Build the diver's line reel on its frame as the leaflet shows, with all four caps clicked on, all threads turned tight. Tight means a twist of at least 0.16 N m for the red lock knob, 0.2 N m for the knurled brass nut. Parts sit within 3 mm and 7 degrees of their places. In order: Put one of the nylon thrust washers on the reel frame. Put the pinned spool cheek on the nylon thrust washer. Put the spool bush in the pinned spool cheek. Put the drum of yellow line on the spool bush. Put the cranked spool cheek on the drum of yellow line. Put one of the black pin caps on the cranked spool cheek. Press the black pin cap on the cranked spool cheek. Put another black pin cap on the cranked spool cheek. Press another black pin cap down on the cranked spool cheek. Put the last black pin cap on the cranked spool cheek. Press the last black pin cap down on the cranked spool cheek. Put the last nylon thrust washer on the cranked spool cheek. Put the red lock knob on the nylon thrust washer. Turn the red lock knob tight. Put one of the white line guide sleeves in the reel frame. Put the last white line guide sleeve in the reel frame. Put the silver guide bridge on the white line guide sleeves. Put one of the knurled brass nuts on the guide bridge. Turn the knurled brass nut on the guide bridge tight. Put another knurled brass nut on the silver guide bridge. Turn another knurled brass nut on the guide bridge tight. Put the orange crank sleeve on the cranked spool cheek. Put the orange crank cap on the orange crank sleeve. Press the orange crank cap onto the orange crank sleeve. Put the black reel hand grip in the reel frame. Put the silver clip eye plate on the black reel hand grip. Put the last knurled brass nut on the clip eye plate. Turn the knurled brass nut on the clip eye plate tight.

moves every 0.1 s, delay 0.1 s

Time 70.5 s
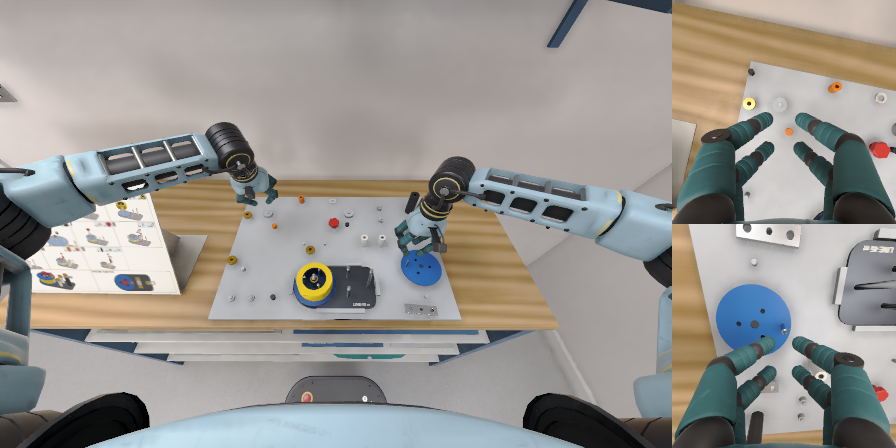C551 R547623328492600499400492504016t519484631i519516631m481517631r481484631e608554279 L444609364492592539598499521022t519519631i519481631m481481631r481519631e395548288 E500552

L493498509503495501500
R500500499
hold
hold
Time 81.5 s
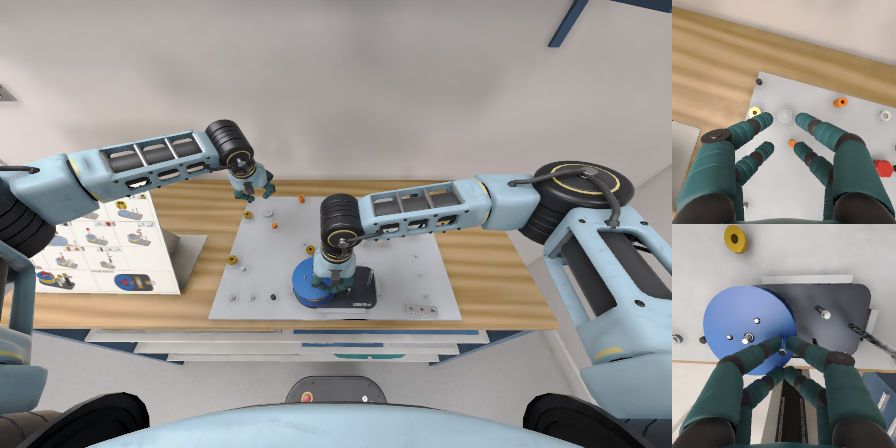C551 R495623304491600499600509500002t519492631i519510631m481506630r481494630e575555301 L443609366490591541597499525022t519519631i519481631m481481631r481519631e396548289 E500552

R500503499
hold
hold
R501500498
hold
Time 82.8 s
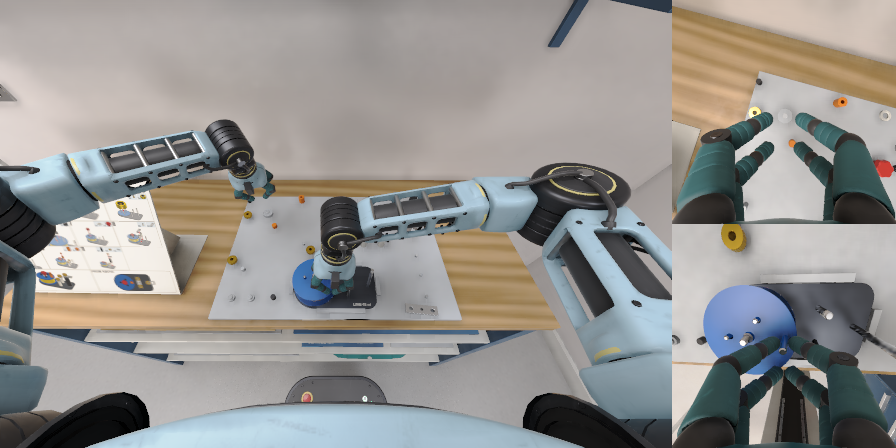C551 R495624304491600499600509500012t519486631i519515631m481511630r481489630e575555301 L443609366490591541597499525022t519519631i519481631m481481631r481519631e396548289 E500552

hold
hold
hold
Ri500499500r500499500 L501500497500499500500
L503503488500495500500
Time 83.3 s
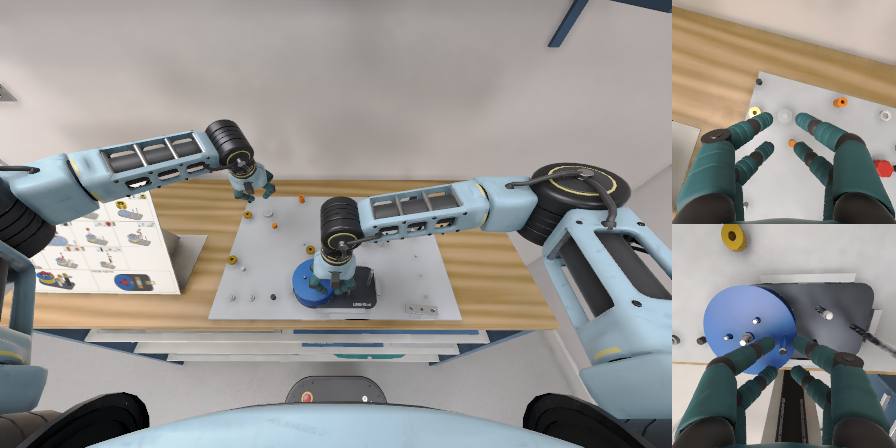C551 R495624304491600499600509500017t519483631i519517631m481515631r481485631e575555301 L443609366490591541597499525022t519519631i519481631m481481631r481519631e396548289 E500552

R501498499 L505507475500489500500
R501487499 L509513457500480500500e499501499
R503474500t500495500i500506500m500506500r500494500 L511519442500472500500e500504500
R514463507502502500500m500507500 L513523431500467501500e503507503
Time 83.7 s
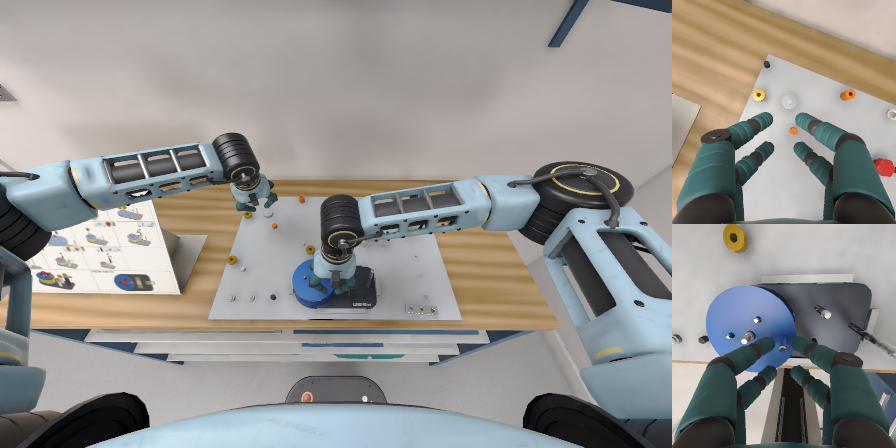C551 R495622304491600499600509499016t519483631i519516631m481516631r481484631e575555301 L445612356483591539591499541022t519519631i519481631m481481631r481519631e395549288 E500552

R528460515505504499500 L515525425499464501500e507513506
R546468527509508497500m500503500 L516525423499463500500e512514509
R560481535511510496500 L517525423499462500500e514519510
R568492540512511495500 L516525425499464501500e516520511
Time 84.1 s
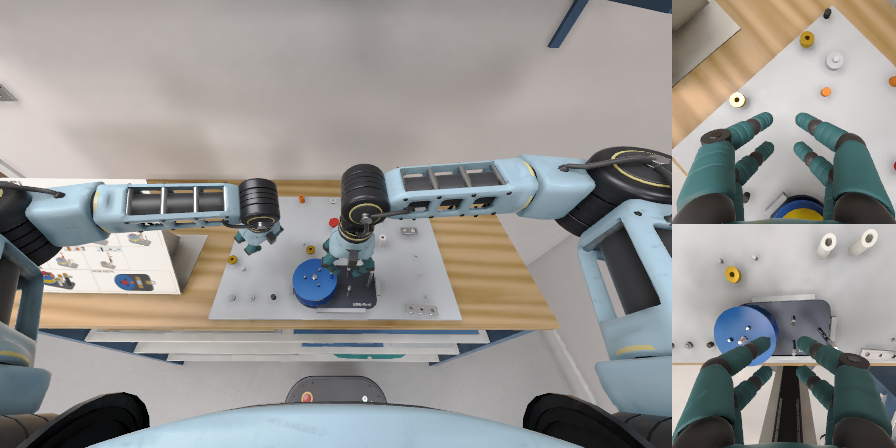C551 R509609313494599509599507492027t519478631i519522631m481522631r481478631e588547296 L450622327468591527561498579022t519519631i519481631m481481631r481519631e397554290 E500552

R570497540512511494500 L514523431499467501500e516524509
R568499539512511493500 L511518444499474501500e514521507
R562499536511511493500 L508513460499481500500
R550500529509509494500 L504507477499489500500
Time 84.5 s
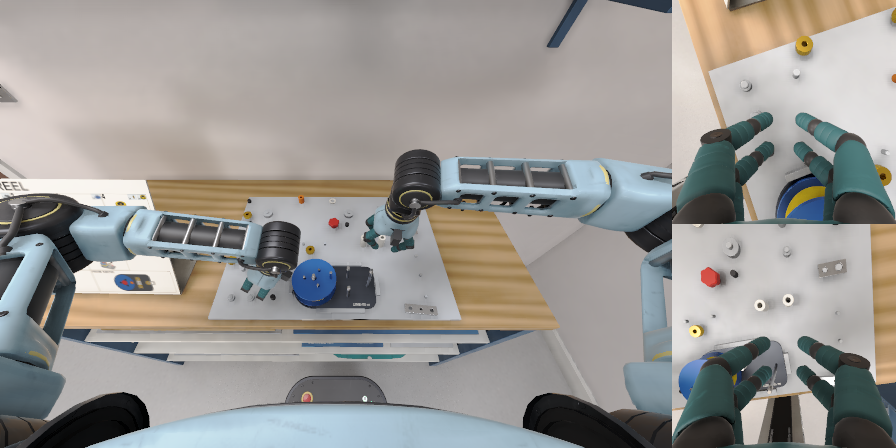C551 R532608328502597523598503480027t519478631i519522631m481522631r481478631e602545286 L453629306460591514531499595022t519519631i519481631m481481631r481519631e401561292 E500552

R536500521507507496500
R520500511
R509500504502502498500
hold
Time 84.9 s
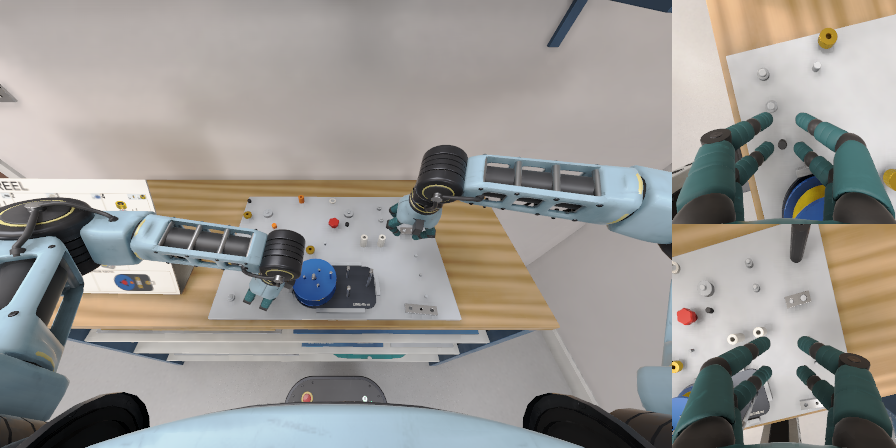C551 R542608333507596528597501474027t519478631i519522631m481522631r481478631e606546282 L454630304460591512527499596022t519519631i519481631m481481631r481519631e402562292 E500552

R500500499501500499500
hold
hold
R500499499 L501508497
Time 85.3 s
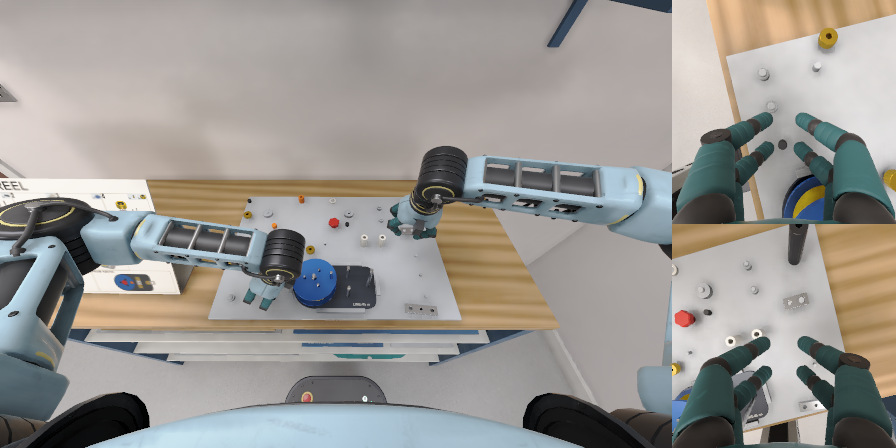C551 R542608333508595529597500474027t519478631i519522631m481522631r481478631e606546283 L454630304460591512527500596022t519519631i519481631m481481631r481519631e402562292 E500552

L501516496499499501500
L501520497
L500517498
L500511498
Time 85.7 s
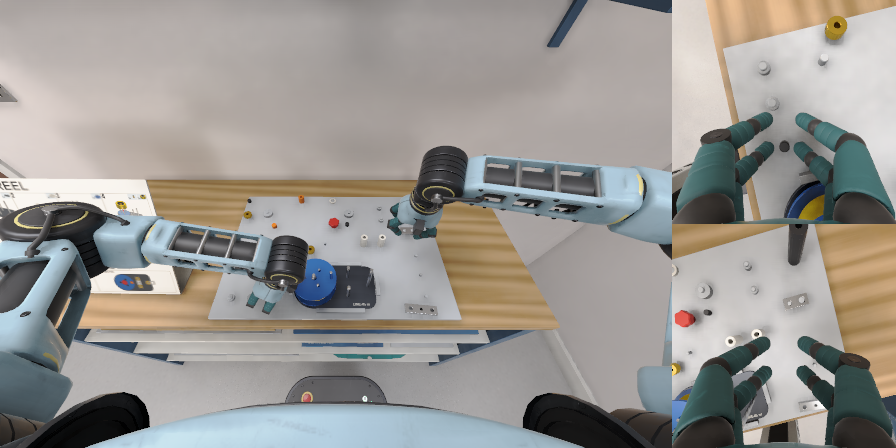C551 R542608333508595529597500474027t519478631i519522631m481522631r481478631e606546282 L454636303458590510526501597022t519519631i519481631m481481631r481519631e404565293 E500552

hold
hold
hold
hold
L500501499
